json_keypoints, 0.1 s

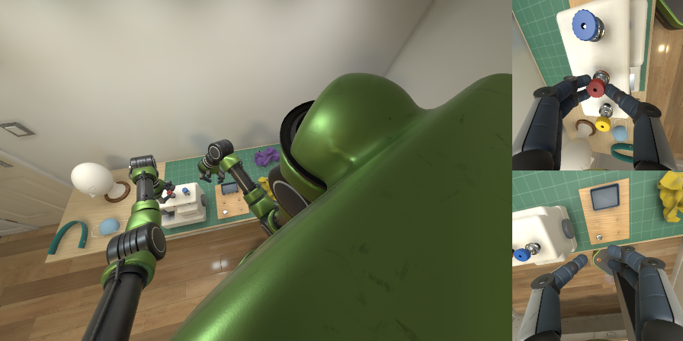R 485 -241 1096, 0 0 -100, -70 -71 0, 28, tips 0 -23 146, 12 22 147, -12 22 147. L 640 -60 1042, 15 -20 -97, -57 78 -25, 17, tips 0 17 144, 12 -17 146, -12 -16 146. Base. Camera 76 -55 1833, 33 -41 -85, -78 -62 0
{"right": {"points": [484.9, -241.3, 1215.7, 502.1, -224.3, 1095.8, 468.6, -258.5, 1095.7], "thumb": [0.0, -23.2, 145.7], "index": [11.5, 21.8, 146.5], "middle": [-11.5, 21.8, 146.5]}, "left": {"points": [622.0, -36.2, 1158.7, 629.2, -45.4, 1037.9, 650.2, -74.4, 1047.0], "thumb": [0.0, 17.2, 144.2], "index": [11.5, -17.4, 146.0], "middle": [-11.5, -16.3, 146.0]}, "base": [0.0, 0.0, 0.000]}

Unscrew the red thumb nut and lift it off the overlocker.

{"right": {"points": [485.4, -241.6, 1215.5, 502.6, -224.5, 1095.5, 469.0, -258.8, 1095.4], "thumb": [0.0, -23.1, 145.9], "index": [11.5, 22.3, 146.6], "middle": [-11.5, 22.3, 146.6]}, "left": {"points": [612.4, -51.6, 1159.9, 629.2, -57.8, 1040.7, 649.6, -64.8, 1046.1], "thumb": [0.0, -4.5, 134.5], "index": [11.5, -2.4, 139.7], "middle": [-11.5, 0.2, 139.3]}, "base": [0.1, 0.0, 0.000]}
